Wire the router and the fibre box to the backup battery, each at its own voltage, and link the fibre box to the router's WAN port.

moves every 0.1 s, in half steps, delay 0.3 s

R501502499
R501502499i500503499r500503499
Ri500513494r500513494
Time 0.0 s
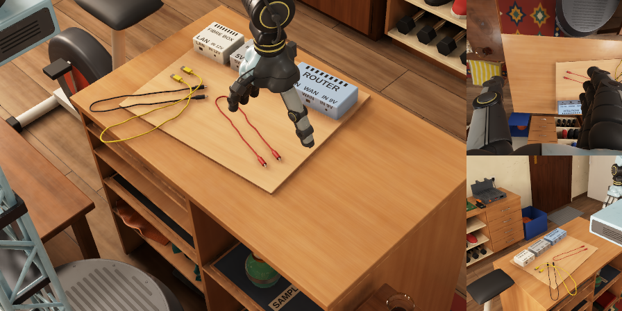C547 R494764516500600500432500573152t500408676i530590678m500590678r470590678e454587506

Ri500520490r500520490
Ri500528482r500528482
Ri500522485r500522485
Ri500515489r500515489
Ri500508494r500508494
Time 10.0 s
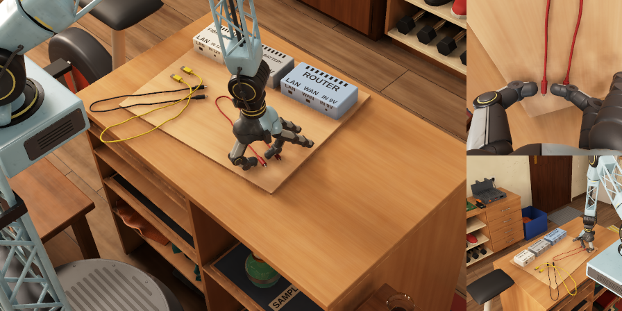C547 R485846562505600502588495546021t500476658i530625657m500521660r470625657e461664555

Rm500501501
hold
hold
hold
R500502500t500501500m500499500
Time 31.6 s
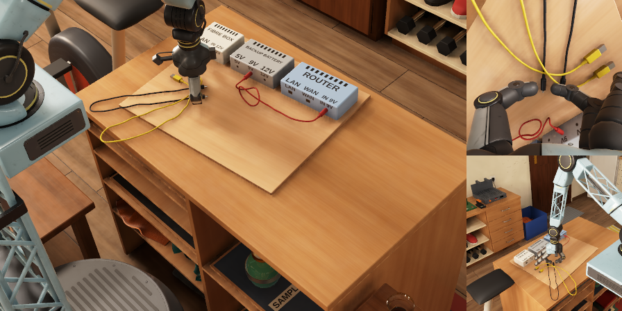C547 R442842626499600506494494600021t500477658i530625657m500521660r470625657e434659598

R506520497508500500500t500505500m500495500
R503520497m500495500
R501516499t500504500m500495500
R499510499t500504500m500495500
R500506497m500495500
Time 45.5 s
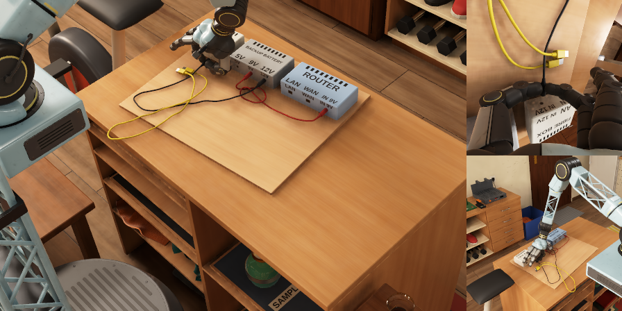C547 R446842657464588530432453556003t500484658i530595676m500511661r470595676e441674602

hold
R504500501
R508500506t500521486m500468476r500499500
R510500507499500501500m500468475
R510502507
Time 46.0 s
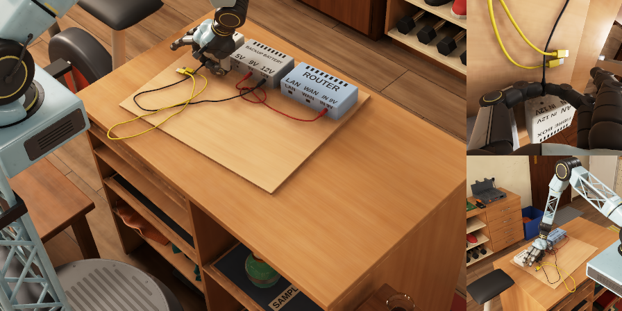C547 R446842657464588530432453556003t500484658i530595676m500511661r470595676e441674602

R510500507t500521485m500467474
R508500509
R508500509
R510502510
R511500511
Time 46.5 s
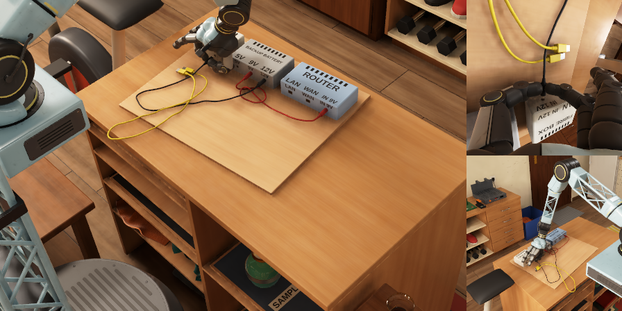C547 R448842659463588530433453557003t500485659i530595676m500511661r470594676e440675604

R511500511
hold
hold
R503500503
R501500499
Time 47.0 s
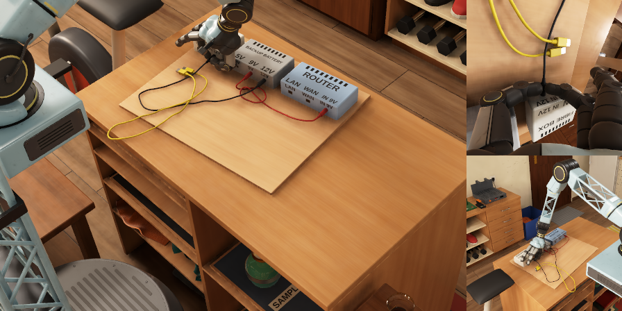C547 R450842661463588530433453557003t500485659i530595676m500511661r470594676e439677605

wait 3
R500500497t500516489m500474481
Rt500506497m500490495
R501500499t500499500m500500501
Rm500501500
Rt500499500
Rt500498500m500502500
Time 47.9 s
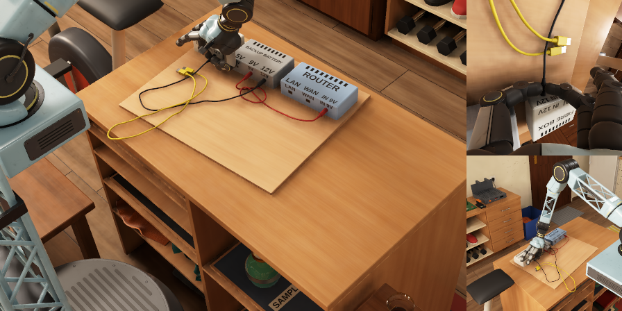C547 R450842661463588530433453557003t500485659i530595676m500511661r470594676e439676605

R500498497t500496500m500504500
R499482490499494499500t500493499i500510495m500509499r500510495
R496466482499486496500t500492500i500519489m500510499r500517491
R490462476494472491500t500494500i500520488r500517491e463462511
R483474472493458487500t500497500i500519487r500516490e452470525
R480486474492446483500i500513490m500501500r500515489e443478539
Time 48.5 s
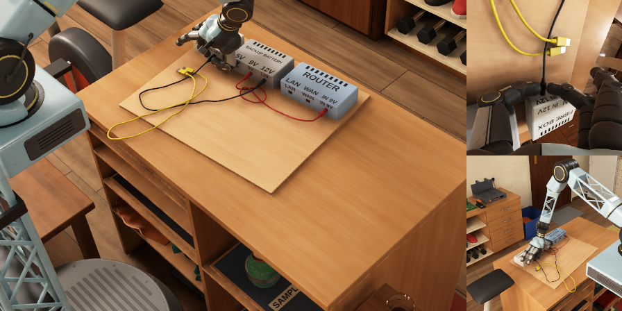C547 R450840661463588529432453556011t500481659i530596675m500515661r470596676e439675605

R479496473490440482500i500508494r500512491
R478498474492438480500i500505496
R476500473496436479500i500503498m500500499r500503497e415486553
R475500471497436477500r500501499e397486561
R473502470500436477500r500503498e388488562
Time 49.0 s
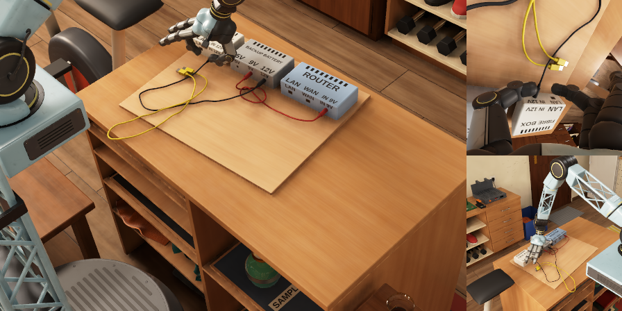C547 R446834654466593511411464528024t500475658i530621659m500523661r470621660e429667610

R475502471502438479500r500504496e395486553
R478504471504440479500r500502498e410488537
R480508474504448482500e436488523
R483514477504456484500e466492511
R489524483504468490500e490504507
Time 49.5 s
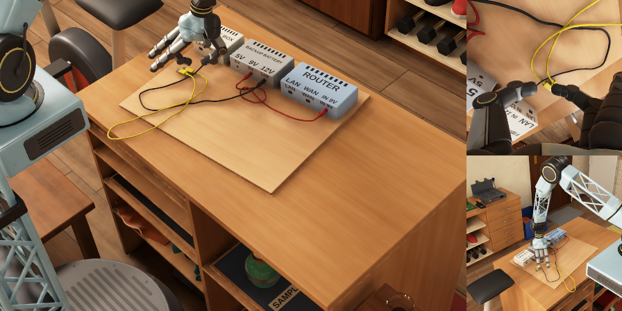C547 R440834647482598497405482476024t500475658i530625657m500523660r470624658e408663621

R494530489503480494500e503514509
R496524493
R500512497501496499500
R500504497
hold
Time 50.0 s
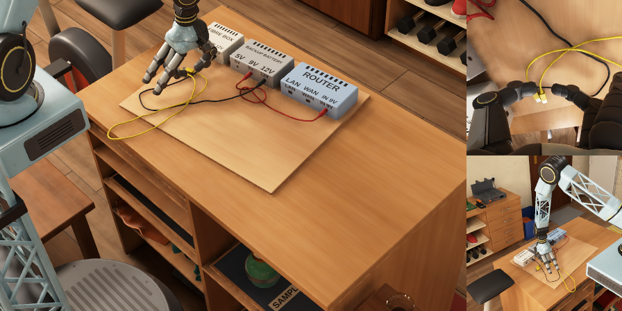C547 R437839642495600497417494444024t500475658i530625657m500523660r470625657e403662623

hold
hold
R501514499
R501526499
R494528494
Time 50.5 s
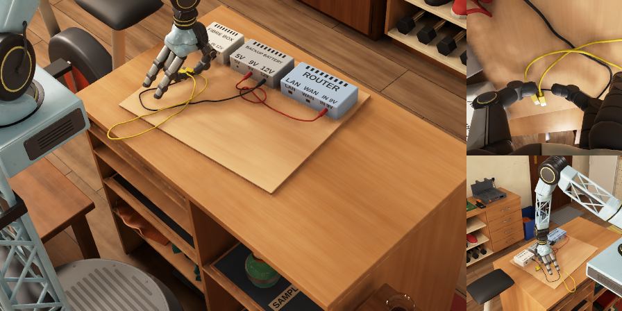C547 R437840642495600497418495443024t500475658i530625657m500523660r470625657e404663623

R487520490
R478510483
R473504481
R472500480
R473500478
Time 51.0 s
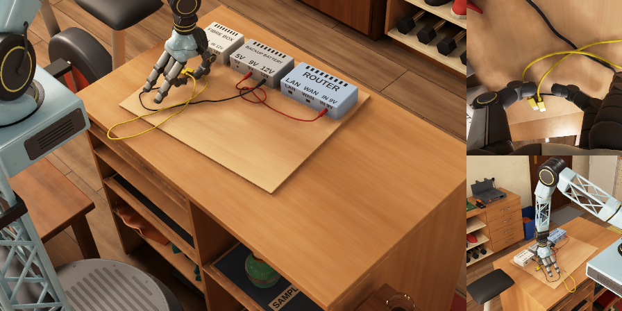C547 R436845641495600497418494443024t500475658i530625657m500523660r470624657e406666624

R476500481
R479500484
R486500489
R493502493
hold
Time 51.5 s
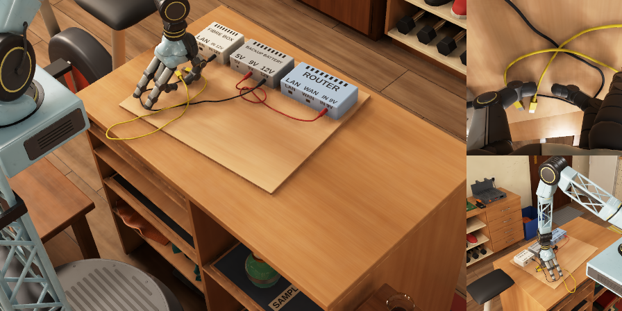C547 R429845637496600497418495443024t500475658i530625657m500523660r470624657e406664622

hold
hold
hold
hold
R503482503
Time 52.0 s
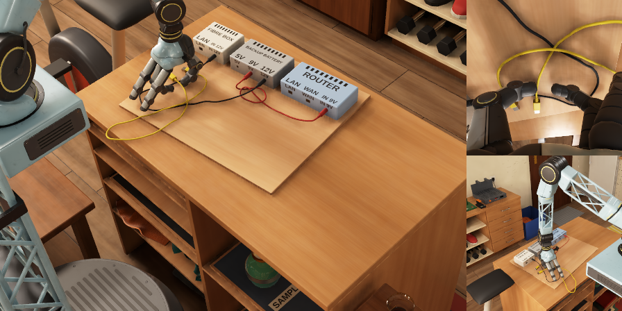C547 R427845636495600497418495443024t500475658i530625657m500523660r470624657e406664622

R508464511501496499500
R519464534503480497500
R529482553504464493500e460500517
R533496563506458492500e467514524
R529500558507460493500e473518524
